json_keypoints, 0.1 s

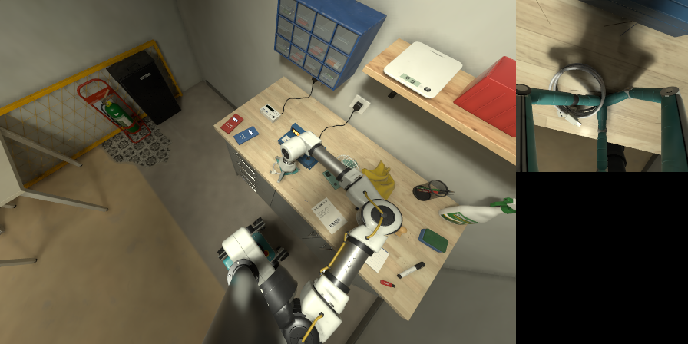R 413 226 894, 0 0 -100, -14 -99 0, 1, tips 0 -9 167, 5 4 168, -4 3 167. Base. Camera 99 44 1777, 23 30 -93, 79 -62 0
{"arm": {"points": [412.9, 226.9, 1013.8, 414.7, 236.6, 893.7, 411.9, 216.2, 893.8], "thumb": [0.0, -8.6, 166.7], "index": [5.2, 3.7, 167.6], "middle": [-4.2, 2.9, 167.0]}, "base": [0.0, 0.0, 0.000]}

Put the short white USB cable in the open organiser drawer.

{"arm": {"points": [411.5, 222.9, 1032.0, 414.8, 233.2, 912.1, 411.5, 213.5, 911.9], "thumb": [0.0, -1.6, 163.4], "index": [-3.4, -1.8, 162.5], "middle": [3.0, -2.3, 162.2]}, "base": [0.1, 0.0, 0.000]}
